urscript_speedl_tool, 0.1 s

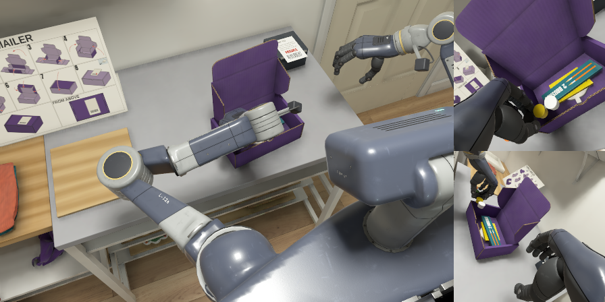R 319 699 712, -25 97 7, -93 -26 28, 58, tips 15 10 124, 21 83 125, 4 83 125, -12 84 122, -27 86 109. L 24 791 570, 0 100 0, 46 0 -89, 14, tips 16 -30 125, 21 -57 125, 4 -61 126, -13 -59 122, -28 -55 109. Base. Camera 1715, -2 83 56, 100 2 0

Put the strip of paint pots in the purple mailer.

speedl(in_tool([0.000, 0.000, 0.000, 0.00, 0.00, 0.00]), a=5) # right
rq_move(102) # right
set_thumb([0.000, 0.000, 0.000]) # right
set_index([0.000, 0.000, 0.000]) # right
set_middle([0.000, 0.000, 0.000]) # right
set_ring([0.000, 0.000, 0.000]) # right
set_little([0.000, 0.000, 0.000]) # right
speedl(in_tool([0.204, -0.111, 0.019, -0.01, 0.01, -0.03]), a=5) # left
rq_move(255) # left
set_thumb([0.000, 0.000, 0.000]) # left
set_index([0.000, -0.011, 0.001]) # left
set_middle([0.000, 0.000, 0.000]) # left
set_ring([0.000, 0.000, 0.000]) # left
set_little([0.000, 0.000, 0.000]) # left
set_base([0.000, 0.000, 0.00])
